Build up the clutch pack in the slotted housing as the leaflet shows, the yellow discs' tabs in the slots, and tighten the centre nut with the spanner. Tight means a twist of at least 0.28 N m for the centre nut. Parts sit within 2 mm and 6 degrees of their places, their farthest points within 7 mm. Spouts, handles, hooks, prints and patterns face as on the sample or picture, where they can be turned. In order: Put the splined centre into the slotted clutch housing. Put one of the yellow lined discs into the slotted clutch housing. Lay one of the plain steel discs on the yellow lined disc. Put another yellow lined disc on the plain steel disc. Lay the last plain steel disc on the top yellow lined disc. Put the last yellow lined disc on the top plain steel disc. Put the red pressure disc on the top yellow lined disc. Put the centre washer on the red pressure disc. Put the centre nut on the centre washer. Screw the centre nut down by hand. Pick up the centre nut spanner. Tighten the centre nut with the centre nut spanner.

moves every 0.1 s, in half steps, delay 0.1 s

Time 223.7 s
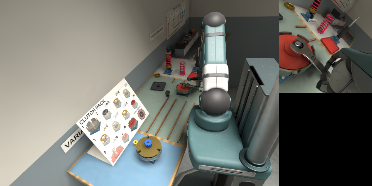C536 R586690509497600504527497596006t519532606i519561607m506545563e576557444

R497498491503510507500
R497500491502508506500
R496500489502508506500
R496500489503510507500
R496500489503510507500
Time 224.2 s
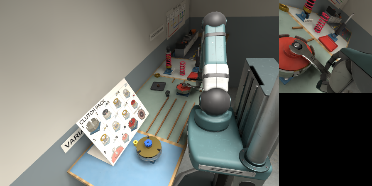C536 R585690507491599506535498594006t519532606i519561607m506545563e576557443

R497500491503510507500
R497500491503510507500
R496500489505510507500
R496500489505510507500
R496500489505510507500
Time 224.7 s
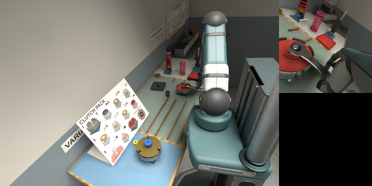C536 R584690506486599509543498590006t519532606i519561607m506545563e576557443

R494500489505510507500
R494500489505510509500
R494498489505510509500
R494498489505510509500
R494500489505510509500
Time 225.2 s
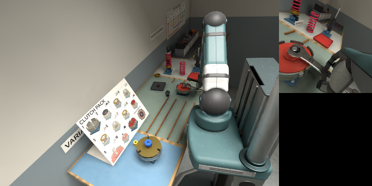C536 R583690503479597515552497586006t519532606i519561607m506545563e576557443

R495500491505510509500
R494500489505510509500
R494500489507510508500
R494500489507510508500
R493500492507508508500
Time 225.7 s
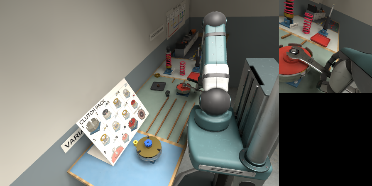C536 R582690502474594521559498581006t519532606i519561607m506545563e576557443

R492500490505508507500
R492500490505506507500
R493500492506506504500
R493500492506504504500
R492498490503502503500
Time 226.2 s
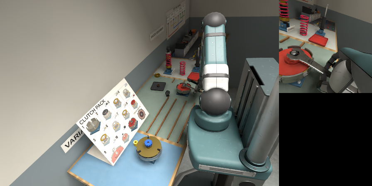C536 R580690500470591529565498576006t519532606i519561607m506545563e576558444

R492498490501502502500
R493500492501500502500
R491500493
R490498491
hold
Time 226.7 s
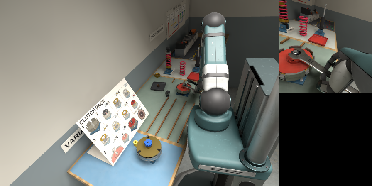C536 R579690499468590531567498575006t519532606i519561607m506545563e575558444

R494500496
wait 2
Rt499509495
hold
R494500496
R492500495502498499500
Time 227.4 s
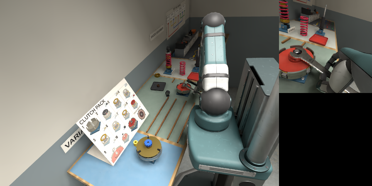C536 R578690498468590531567498575006t520532606i519561607m506545563e575558444

R491500493
hold
R495500498499498498500
hold
hold
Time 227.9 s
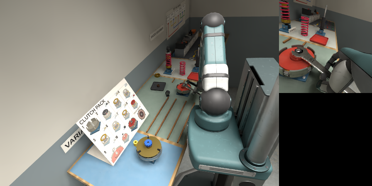C536 R577690497468590531566498575006t520532606i519561607m506545563e575558445

hold
R500498500
R503498503
R505498502
R506498500499500498500
R507498497
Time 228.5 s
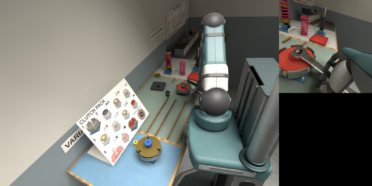C536 R578690498469590531566498575006t520532606i519561607m506545563e575558445

R507500495499500498500
R506500493
R506500493499500498500
R508498493497500497500
R509498495
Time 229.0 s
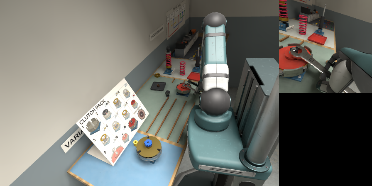C536 R580690496470591530566497575006t520532606i519561607m506545563e576558444

R507498495
R506500493499500498500
R506500493499498496500t498509495
R507500495
hold
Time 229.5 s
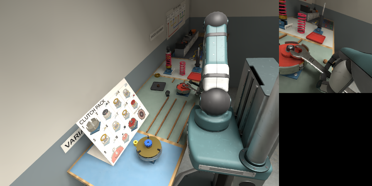C536 R583690495472592528566497575006t519532606i519561607m506545563e578557443

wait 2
R499498498
hold
R506494500497496497500
R513492501493494492500
R523486504491490488500
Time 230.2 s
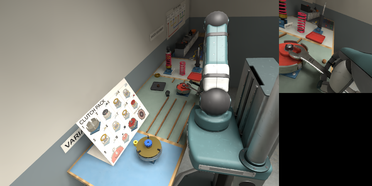C536 R584690494473593526565497576006t518532606i519561607m506545563e578557443

R528482507488486485500
R526476514487480481500
R520472520489476481500t501507497
R515470524489476483500
R511472524490480485500
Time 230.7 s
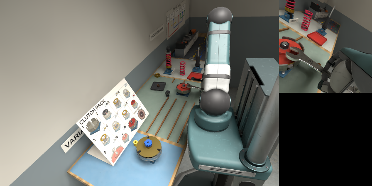C536 R590685497485598513551497586005t517533605i519561608m506545563e579552438

R507478519493484488500
R504484516497486491500
R504490518496486489500
R506496521495482487500
R508498527494478483500
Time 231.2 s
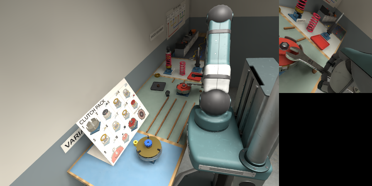C536 R593681502494600506537497593005t517533605i519561608m506545563e578549435

R507498531495474481500
R506498534496470478500
R504498535496470478500
R504498535496470478500
R502498535498470477500
